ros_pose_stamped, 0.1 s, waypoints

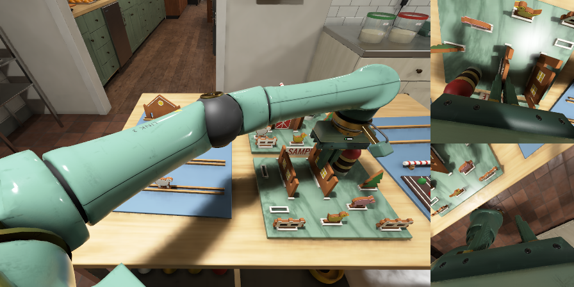R 446 -214 179, 1 1 -100, 26 -96 0, 55. L 601 5 81, 0 1 -100, -56 83 1, 6. Base. Head 34 43. Camera 165 47 464, 60 41 -68, 56 -83 0
right_pose: {position: {x: 0.4464, y: -0.2142, z: 0.1793}, orientation: {x: -0.991, y: -0.134, z: -0.003, w: 0.003}}
right_gripper: {position: 0.0547}
left_pose: {position: {x: 0.6014, y: 0.0048, z: 0.0806}, orientation: {x: 0.292, y: -0.956, z: -0.006, w: 0.001}}
left_gripper: {position: 0.0059}
base: {forward: 0.0000, left: 0.0000, turn_left: 0.000}
head: {pan: 0.599, tilt: 0.750}

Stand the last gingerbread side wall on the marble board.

right_pose: {position: {x: 0.4467, y: -0.2143, z: 0.1789}, orientation: {x: -0.991, y: -0.134, z: -0.003, w: 0.002}}
left_pose: {position: {x: 0.6029, y: 0.0032, z: 0.0759}, orientation: {x: 0.293, y: -0.956, z: -0.003, w: 0.000}}
left_gripper: {position: 0.0057}
base: {forward: -0.0001, left: 0.0001, turn_left: 0.000}
head: {pan: 0.584, tilt: 0.753}
